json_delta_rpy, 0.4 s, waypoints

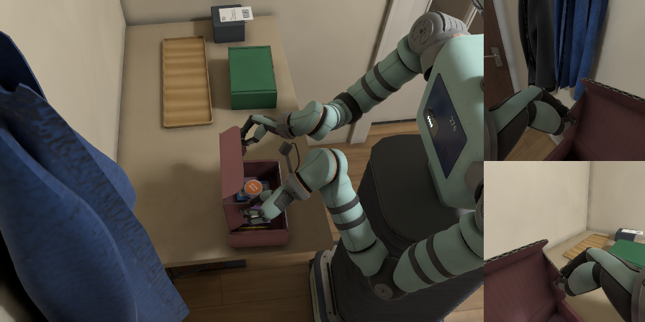R 507 -89 1022, 67 33 -67, 45 -89 1, 0, tips 17 34 104, 17 46 106, 3 42 105. L 500 100 1021, 70 -27 -66, -38 -93 -2, 0, tips 18 -34 104, 17 -46 107, 4 -43 105. Base. Camera 514 599 1881, -1 -59 -80, -100 2 -1

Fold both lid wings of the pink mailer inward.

{"right": {"position": {"x": 0.0, "y": 7.0, "z": -1.5}, "rotation": {"roll": 0.5, "pitch": 0.3, "yaw": 1.3}, "thumb": {"thumb_x": 1.0, "thumb_y": 29.0, "thumb_z": -16.0}, "index": {"index_x": -1.4, "index_y": -24.3, "index_z": -12.7}, "middle": {"middle_x": 1.4, "middle_y": -10.5, "middle_z": -6.5}}, "left": {"position": {"x": 0.5, "y": -7.0, "z": -1.4}, "rotation": {"roll": -0.5, "pitch": 0.2, "yaw": -1.3}, "thumb": {"thumb_x": 0.0, "thumb_y": -29.0, "thumb_z": -16.0}, "index": {"index_x": -1.8, "index_y": 26.7, "index_z": -13.8}, "middle": {"middle_x": 0.0, "middle_y": 10.0, "middle_z": -6.0}}, "base": {"forward": 0.2, "left": -0.4, "turn_left": 0.0}}
